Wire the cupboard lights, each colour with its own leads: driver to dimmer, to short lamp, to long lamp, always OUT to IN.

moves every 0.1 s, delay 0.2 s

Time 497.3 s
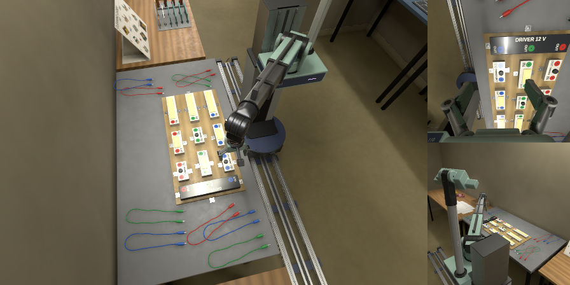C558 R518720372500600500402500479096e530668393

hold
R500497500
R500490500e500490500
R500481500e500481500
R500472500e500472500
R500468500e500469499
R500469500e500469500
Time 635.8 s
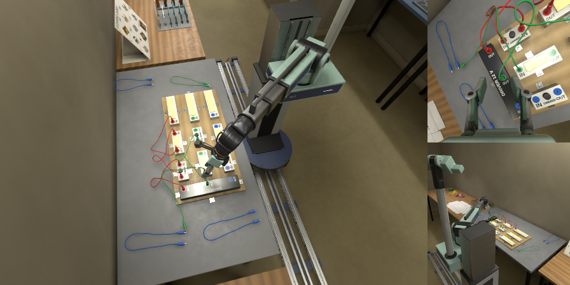C558 R488728358463592486530526592050e524677384

R480503462488513481500
R481506463488514481500
R481509463488514481500
R481511464488514481500
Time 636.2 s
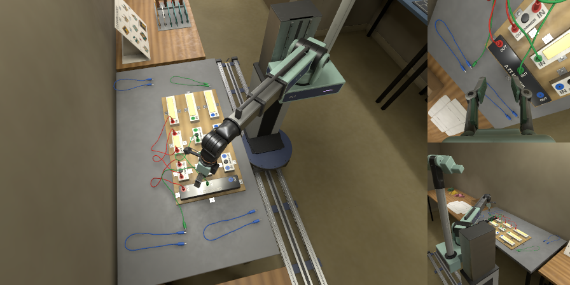C558 R481728344481595477551530581050e509675376

R481514464488514481500
R480516466488514481500
R481518466488514481500
R482520467488513481500
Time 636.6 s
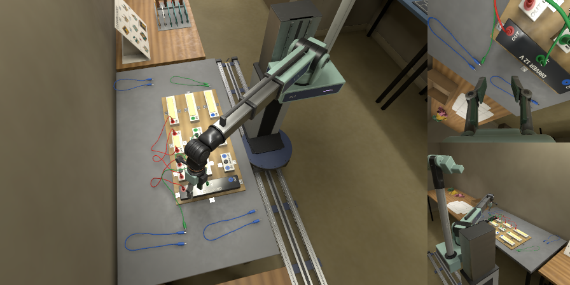C558 R476731335494594468566528570050e495679370

R482522468488513481500
R483523469488514481500
R484526471488514481500
R484528473488514481500
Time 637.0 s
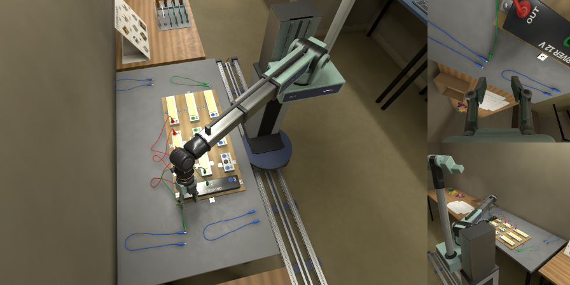C558 R470738324508589455580521556050e483688367

R485532477488514481500
R487534480489513482500
R492532486490511484500
R495526491492509487500
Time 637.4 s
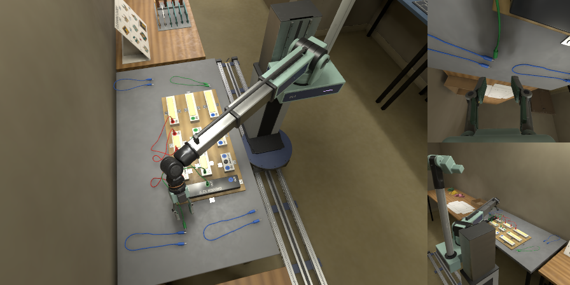C558 R465748315518579441592508539050e473701366

R497517496495506492500
hold
hold
hold
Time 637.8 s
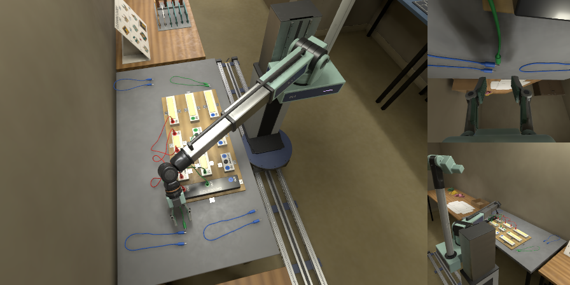C558 R463755313522572434595500532050e470710367

hold
R500514500500500500477
R501526500
R501532500
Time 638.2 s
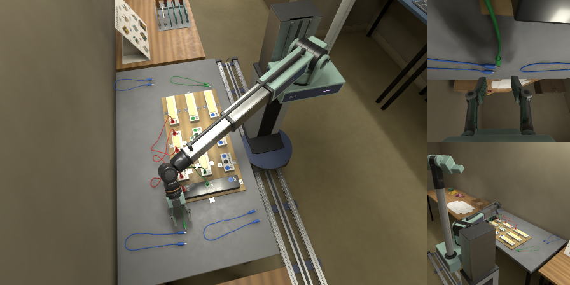C558 R463756313522572434595500531049e470711367

R500528500
R500520501
R500512501
R500507500
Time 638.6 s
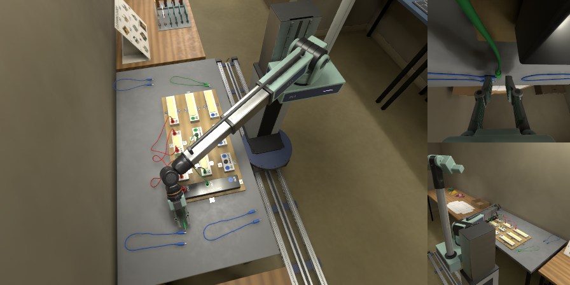C558 R463765313522572434595500531027e470719367

hold
hold
R500501500500501500473
hold
hold
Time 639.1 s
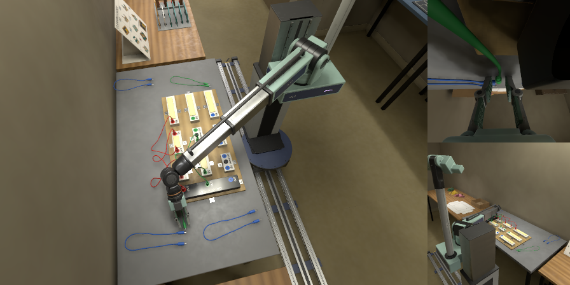C558 R463766313522572434595500531027e470721367

hold
hold
hold
hold
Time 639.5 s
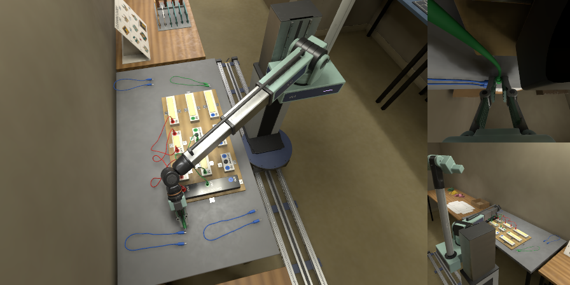C558 R463766313521572433595500530012e470721367

hold
R500490501500496504500
R500478502500492508500
R501463507500487513500
R502453512500484516500
R502450519500482518500
R503451526500482519500
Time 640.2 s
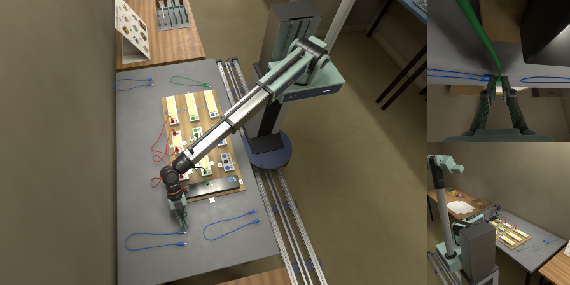C558 R464759314520574435592508538012e471712368

R504455533500481520500
R504458537499481520500
R505463542499481520500
R505467545500481519500
